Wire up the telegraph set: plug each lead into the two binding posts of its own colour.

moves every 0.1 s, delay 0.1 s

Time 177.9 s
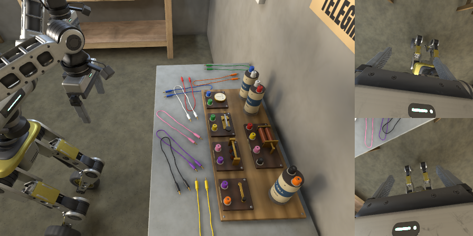C548 R439620366500600500490500401110e390579316 L405617436500600500491500400110e361578491

hold
R500497500 L500497500
R500491500e500491500 L500491500e500491500
R500482500e500482500 L500482500e500482500
R500476500e500478500 L500477500e500478500
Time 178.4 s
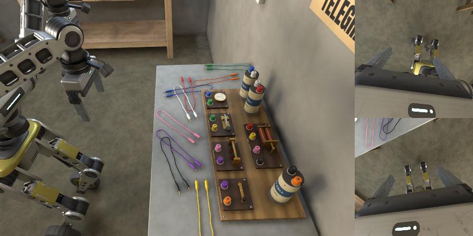C548 R439616366500600500490500401110e390575316 L405613436500600500491500400110e361575491

R500474500e500478501 L500474500e500478499
R500477500e500479501 L500476500e500478499
R500480500e500479500 L500480500e500479500
R500484500e500480499 L500484500e500480501
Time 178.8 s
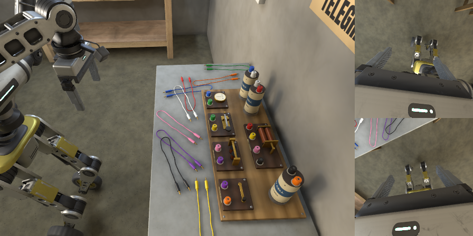C548 R439606366500600500490500401110e390566316 L405602436500600500491500400110e361565490

R500491500e500485498 L500491500e500486502
hold
hold
hold
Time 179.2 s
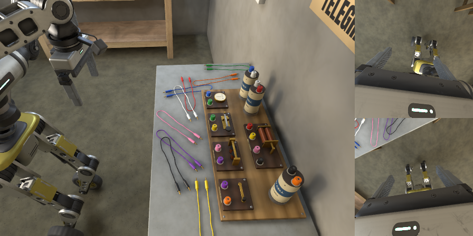C548 R439604366500600500490500401110e390562316 L405600436500600500491500400110e361561491

hold
hold
L500500500 B503500507
B510500523
R501500501 B517501540
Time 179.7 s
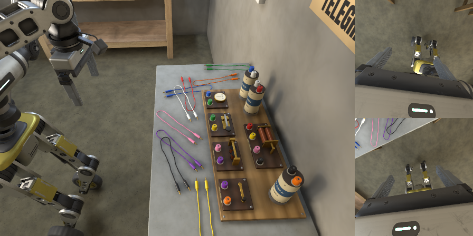C548 R440603368500600500491500400110e393562317 L405600437500600500492500400110e360561491

R502501502 B522501551
B523501552
L499500501 B519501543
B511500526
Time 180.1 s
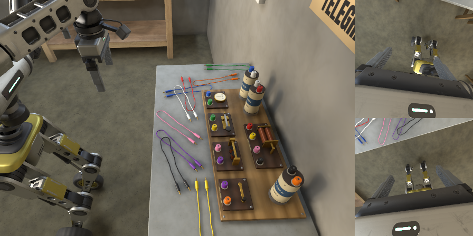C548 R452603384500600500506500400110e412562327 L406600447500600500507500400110e353562494

L499499499 B505500508
R498499498 B509500499
R500500498 B520500496
B532500497
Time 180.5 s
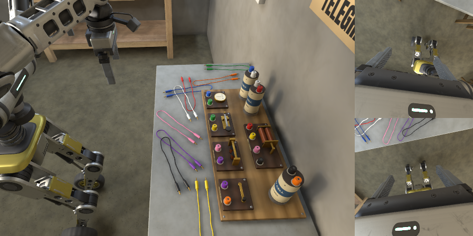C548 R455603387500600500509500400110e418562328 L408600448500600500510500400110e357561494

B543500496
B552500496
B558500495
B562500495
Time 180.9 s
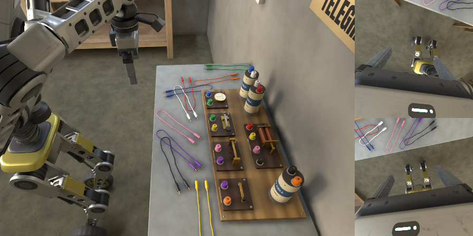C548 R475603387500600500508500400110e439562329 L429600449500600500508500400110e380561496

B565499495
B565499495
B562500495
B558500495
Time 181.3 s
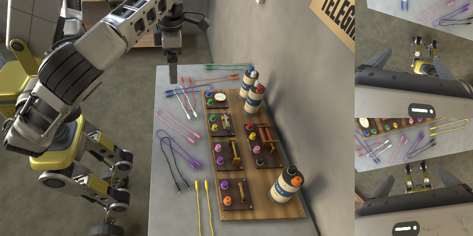C548 R504604387500600500506500400110e466562329 L459600450500600500507500400110e410561498

B552500496
B544500496
B535500497
B524500498
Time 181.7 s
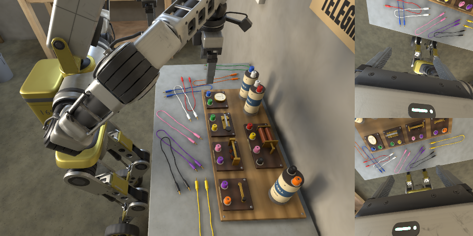C548 R526604387500600500505500400110e486562330 L481600451500600500505500400110e431561499

B513500499
hold
hold
hold
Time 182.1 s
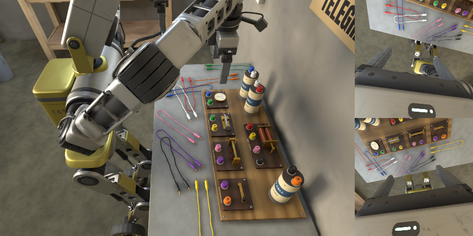C548 R530603387500600500505500400110e489562330 L486600451500600500505500400110e435561499

hold
hold
hold
hold
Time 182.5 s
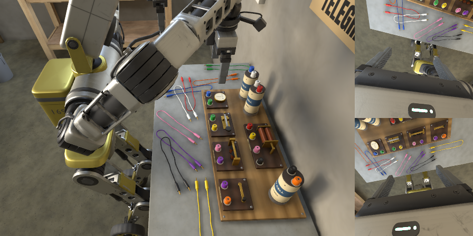C548 R530603387500600500505500400110e489562330 L486600451500600500505500400110e435561499

hold
L501501499498499500500
L502502499496499500500
L502503498493498499500e496505506
L503504497489497499500e493507507
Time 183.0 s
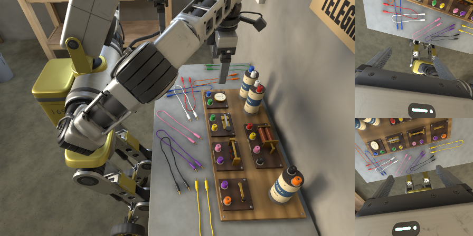C548 R530603387500600500505500400110e489562330 L487601450501600494507494400110e434563501

L505505495486495499500e492510510
L507505494484494498500e493513512
L508504492481493498500e492516514
L510502491477493498500e492520516
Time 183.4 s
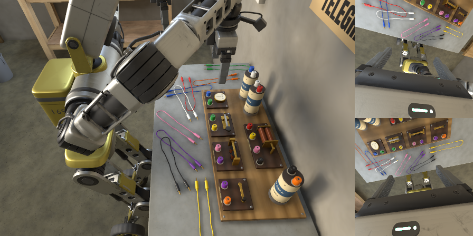C548 R530603387500600500505500400110e489562330 L490603448504595470515470406110e431568506

L513501490474492498500e492523517
L515498489472490498500e492526517
L517495489470489499500e493529518
L519493490468488500500e495532518
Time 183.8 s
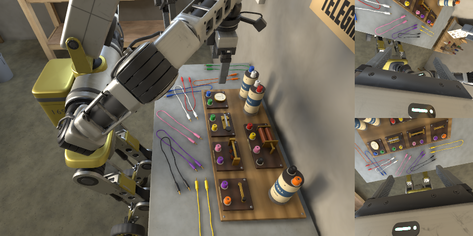C548 R530603387500600500505500400110e489562330 L496602443514575435526434430110e427579513

L522491491466487500500e497535517
L525489493465486502500e500538516
L528487495464485504500e504540514
L530488497464485506500e507543513
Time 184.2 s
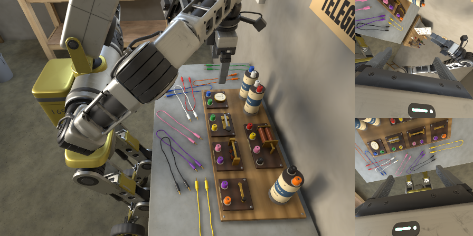C548 R530603387500600500504500400110e489562330 L507598440529533410539410480110e428596520

L533490499463485509500e512543510
L535495500464485512500e516542507
L537501498465485516500
L537508494468487520500e526541501
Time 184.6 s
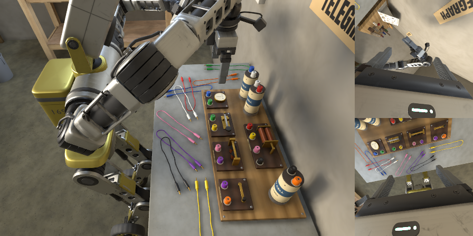C548 R530603387500600500505500400110e489562330 L522595439548490413552423538110e434615523

L536516490471488523500e528539497
L533522484475490525500e532532493
L528529477479492527500
L522533470484494527500
